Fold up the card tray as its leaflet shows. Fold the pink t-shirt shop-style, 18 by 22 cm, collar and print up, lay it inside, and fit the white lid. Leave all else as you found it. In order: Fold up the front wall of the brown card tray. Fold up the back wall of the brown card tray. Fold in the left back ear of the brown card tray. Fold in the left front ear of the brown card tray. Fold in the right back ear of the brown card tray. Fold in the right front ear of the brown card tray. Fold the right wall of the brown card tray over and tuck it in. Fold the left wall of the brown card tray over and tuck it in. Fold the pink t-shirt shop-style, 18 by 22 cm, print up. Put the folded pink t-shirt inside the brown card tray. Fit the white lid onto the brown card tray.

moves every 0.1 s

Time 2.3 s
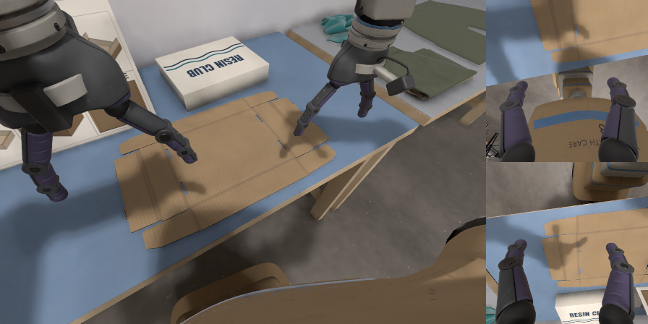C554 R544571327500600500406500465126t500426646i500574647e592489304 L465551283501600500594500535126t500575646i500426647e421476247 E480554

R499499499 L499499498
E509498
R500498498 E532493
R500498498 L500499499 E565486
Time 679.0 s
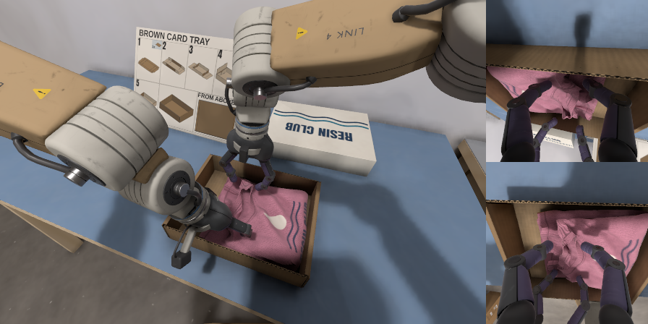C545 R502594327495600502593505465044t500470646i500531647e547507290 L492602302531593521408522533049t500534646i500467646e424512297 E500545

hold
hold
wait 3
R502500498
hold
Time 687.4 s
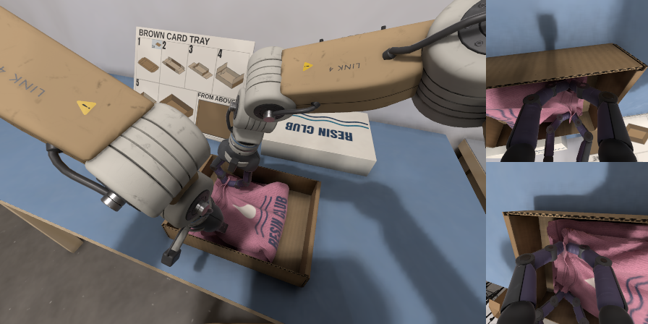C545 R491604334476596514590527466000t500490643i500506642e551516295 L481604306501594533407489535000t500511643i500496642e439506293 E500545

R501502499 L500502499
R500501499501500499500
hold
hold
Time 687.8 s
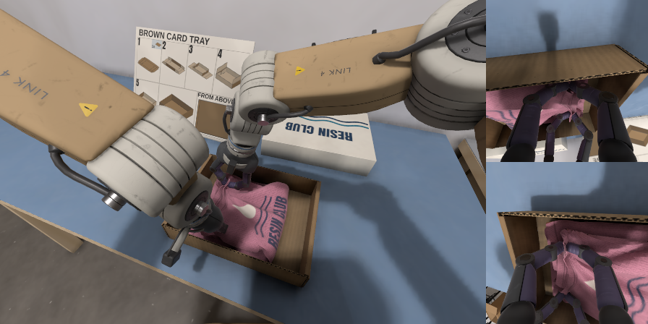C545 R491605335478597514590526466000t500490643i500506642e549517295 L481605306502595533407490535000t500511643i500496642e439506294 E500545

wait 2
R501499499 L501499498
R502499498
L502500499500500499500
R502500498499499500500 L502500499
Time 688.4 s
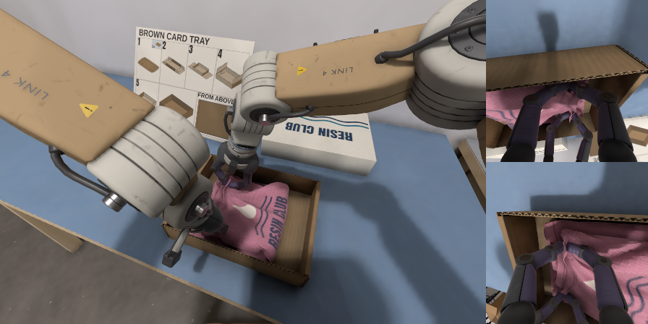C545 R491605334478596514590526466000t500490643i500506642e550516295 L481605306502595532407490535000t500511643i500496642e439507294 E500545

R503500498499499499500 L502499498
R504500498 L504499498
R507499496499500498500 L506499497499500498500
R510499495499500497500 L509499496499500497500
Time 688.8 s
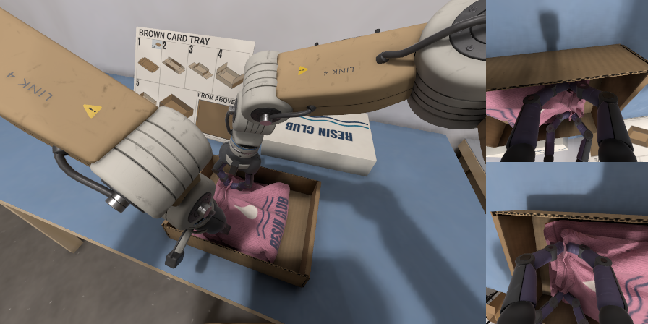C545 R493605334480597513591524466000t500489643i500506642e550516295 L483605306504595532407492535000t500511643i500496642e439507294 E500545

R511499495499500497500 L510499496499500497500
R512500495499500497500 L510500496499500497500
R512500495499500496500 L510500495499500496500
R512499495499500496500 L510499495499500496500
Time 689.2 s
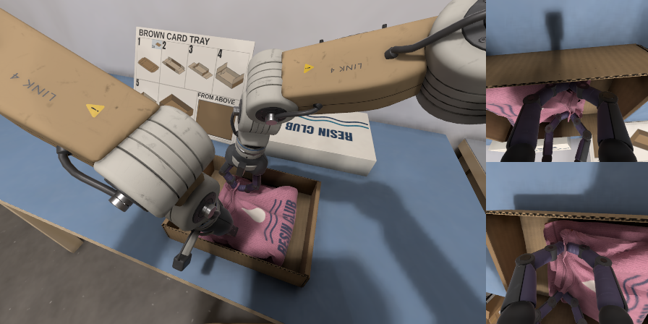C545 R497605332484598511592519466000t500490643i500506642e552515295 L487605304508595530406497535000t500511643i500496642e440508294 E500545

R511499495498500496500 L510499495498500496500
R511500495498500496500 L509499496498500496500
R509500496499500497500 L507499497499500497500
R507499496499500498500 L506499497500500498500
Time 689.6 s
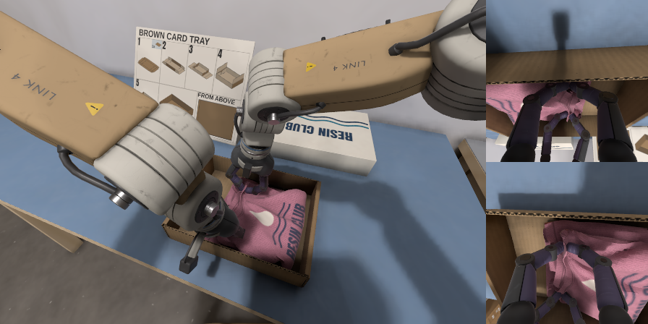C545 R502605330489599509593513465000t500490643i500506642e552513294 L491605303513595528406503535000t500511643i500496642e439509295 E500545

hold
hold
hold
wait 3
R500498499 L500498499
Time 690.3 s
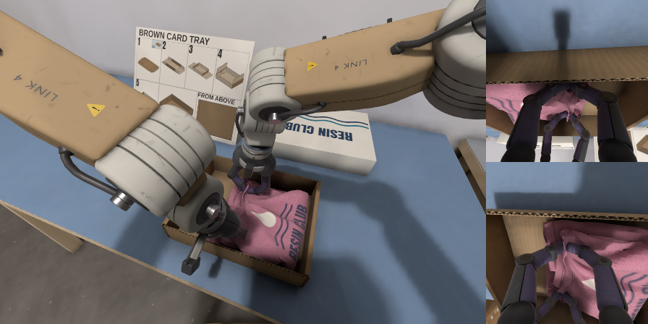C545 R503605330490599508593512465000t500490643i500506642e552513294 L491605303514595528406503535000t500511643i500496642e439509295 E500545

R500497499 L500497499
R500496499501500500500 L500497499
R500496499 L500497499500500501500
R500495499 L499496499
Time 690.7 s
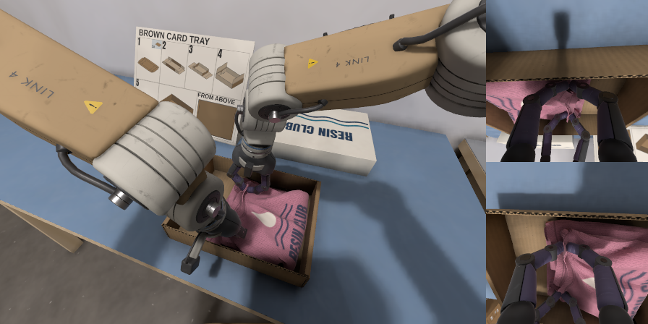C545 R503604330490599509593512465000t500490643i500506642e552512294 L491604303513595528406503535000t500511643i500496642e439509295 E500545

R500495499 L499496500
R500496499 L499496500500500501500
R499497499 L499496499
R499497500 L499497499500500501500
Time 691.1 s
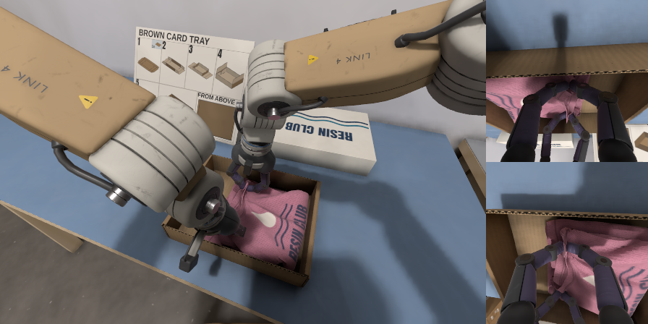C545 R502603330490599509593512465000t500490643i500506642e552512294 L491603303512595528406502535000t500511643i500496642e439508294 E500545

R498497500501500501500 L498498500500500501500
R498497500 L498498500501500502500
R497498500501500502500 L497498500
R497498500 L497498500501500502500
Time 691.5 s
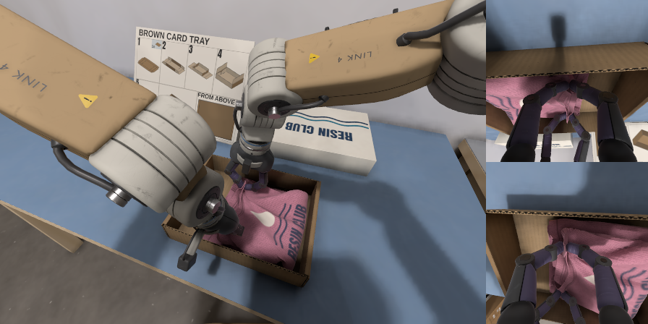C545 R501602331488599510593515466000t500490643i500506642e552512294 L489603303510595529406499535000t500511643i500496642e439507294 E500545

R497498501501500502500 L497498501
R497498501 L497497501500500502500
R497498500500500502500 L497497500
R497498500501500502500 L497498500501500501500
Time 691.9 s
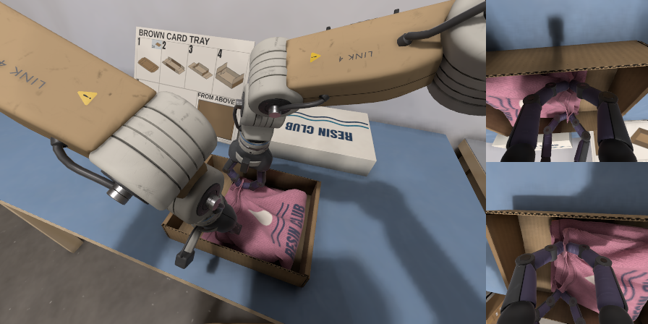C545 R499602332486598511592517466000t500490643i500506642e553512294 L488602304508595529406497535000t500511643i500496642e439506294 E500545

R497498500501500502500 L497499500501500501500t500474485
R497499500 L497499500501500501500
R497499500501500502500 L497498501501500501500
R497498500 L497498501501500502500
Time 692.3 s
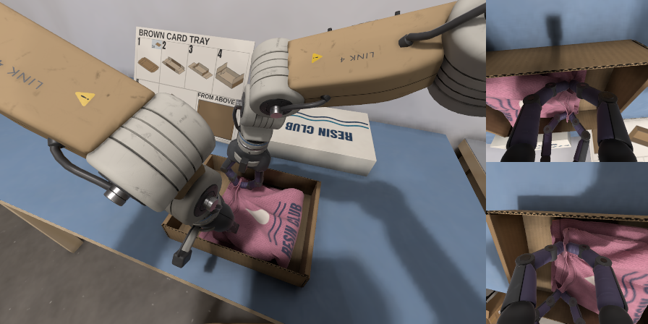C545 R498602332483598512592520466000t500490643i500506642e553512294 L487602305507595531406495535000t500510644i500496642e439506293 E500545

R497498500501500502500 L497499500i500533477
R497498500 L497499500500500501500
R498499500 L497499500
R499499500500500501500
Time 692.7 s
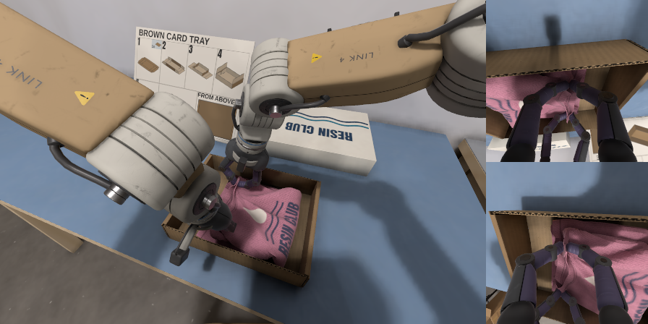C545 R497602333482598513592521466000t500490643i500506642e553513294 L485602305505595531407494535000t500511644i500496642e439506293 E500545

L499499499
R500498499
hold
hold
R498498500501501501500 L499498499501500502500
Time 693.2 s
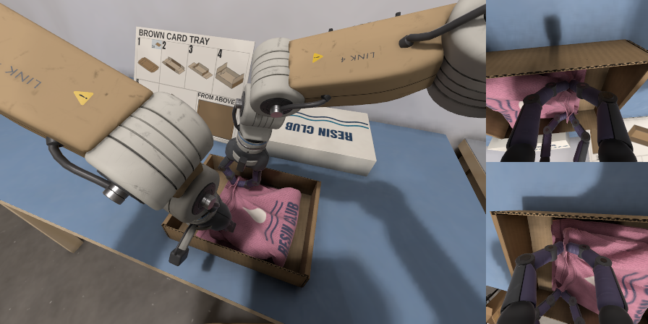C545 R496601333481597513591522466000t500490643i500506642e554513294 L485602305505595531407493535000t500511644i500496642e439506293 E500545

R497497501501501502500 L497497500501500503500
R495496501501500503500 L495496501501500503500
R493495502502500504500 L493495502502500504500
R492495502502500505500 L493495501503500505500
